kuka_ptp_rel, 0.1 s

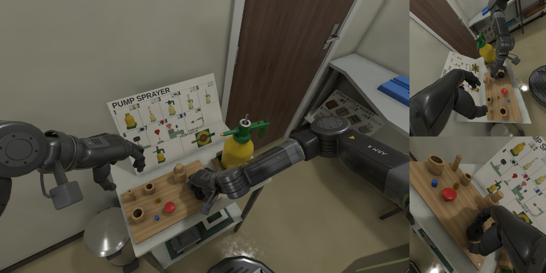R joints 68 20 -100 101 28 -65 78, 433 26 16, 0 0 -100, 93 36 0, 55, tips 15 12 125, 24 82 126, 6 82 125, -10 40 66, -21 39 60. L joints 88 62 -72 104 110 -73 -27, 437 222 302, -1 -1 -100, -35 94 0, 52, tips 15 -14 124, 23 -80 125, 6 -81 125, -10 -40 66, -21 -39 60. Torso joints 341. Base. Camera 165 182 703, 55 -33 -76, -48 -88 3

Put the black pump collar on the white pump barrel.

R: PTP_REL {A1 0.04, A2 0.12, A3 0.01, A4 0.12, A5 0.03, A6 0.00, A7 -0.02}
R: GRIP(55.2)
L: GRIP(46.4)
L: SET_thumb({thumb_x 0.0, thumb_y -1.9, thumb_z 0.1})
